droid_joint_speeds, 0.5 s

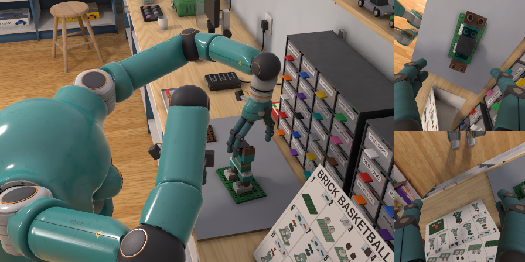R joints 123 63 -60 120 118 -101 6, 366 -102 278, 0 1 -100, 9 100 1, 126, tips 0 -75 146, 12 74 147, -12 74 147. L joints 105 73 -64 99 -76 101 94, 497 240 186, -10 -1 -99, 75 66 -8, 112, tips 0 65 146, 12 -64 147, -12 -64 147. Torso joints 404. Base. Camera 446 -827 955, -8 82 -57, 100 9 -1

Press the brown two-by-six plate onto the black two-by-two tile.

[0.00, 0.00, 0.00, 0.00, 0.00, 0.00, 0.00, 0.00, 0.000, 0.000, 0.000, 0.000, 0.000, 0.000, 0.000, 0.000, 0.000, -0.11, 0.53, 0.15, 0.22, 0.10, 0.06, -0.52, 0.36, 0.000, -0.018, 0.000, 0.000, 0.038, -0.004, 0.000, 0.038, -0.004, 0.000, 0.000, 0.000, 0.000]
